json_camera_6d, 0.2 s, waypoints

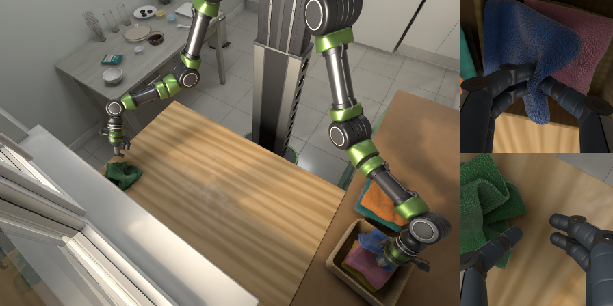R -524 -10 1177, -8 59 81, 10 -80 59, 30, tips 0 -24 146, 12 23 147, -12 23 147. L 524 343 819, 18 41 89, -65 73 -21, 2, tips 0 9 142, 12 -9 145, -12 -11 146. Base. Camera 1833, -7 -53 -85
{"right": {"position": [-0.524, -0.010, 1.177], "rotation": [-0.992, -0.128, -0.009, 0.098, -0.799, 0.593], "gripper": 0.030, "thumb": [0.000, -0.024, 0.146], "index": [0.012, 0.023, 0.147], "middle": [-0.012, 0.023, 0.147]}, "left": {"position": [0.524, 0.343, 0.819], "rotation": [0.736, 0.547, -0.399, -0.653, 0.728, -0.208], "gripper": 0.002, "thumb": [0.000, 0.009, 0.142], "index": [0.012, -0.009, 0.145], "middle": [-0.012, -0.011, 0.146]}, "base": [0.000, 0.000, 0.000]}

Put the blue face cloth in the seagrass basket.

{"right": {"position": [-0.524, -0.010, 1.178], "rotation": [-0.993, -0.120, -0.015, 0.088, -0.801, 0.592], "gripper": 0.029, "thumb": [0.000, -0.024, 0.146], "index": [0.012, 0.022, 0.147], "middle": [-0.012, 0.023, 0.147]}, "left": {"position": [0.508, 0.366, 0.821], "rotation": [0.739, 0.547, -0.394, -0.665, 0.686, -0.295], "gripper": 0.000, "thumb": [0.000, -0.004, 0.135], "index": [0.012, 0.003, 0.139], "middle": [-0.012, 0.004, 0.139]}, "base": [0.000, 0.000, 0.000]}
